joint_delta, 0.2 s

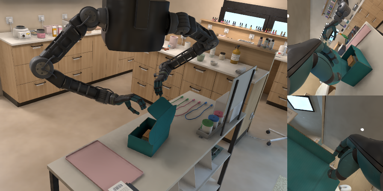R joints 25 50 -107 116 -104 -54 125, 240 0 1114, 56 62 -55, 33 44 83, 44, tips 16 23 124, 20 80 125, 4 83 125, -12 80 122. L joints -48 66 -73 111 -121 -73 103, -30 218 1063, 60 -5 -80, -55 70 -46, 25, tips 15 -27 124, 21 -67 125, 4 -67 125, -13 -68 122. Torso joints 661. Base. Camera 1311 -389 1770, -84 31 -45, 30 95 11

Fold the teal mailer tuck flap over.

R525553499527495516542491t500506499i500495500m500496500r500496500 L512544506529492549454501t500500500i500500500m500499500r500500500
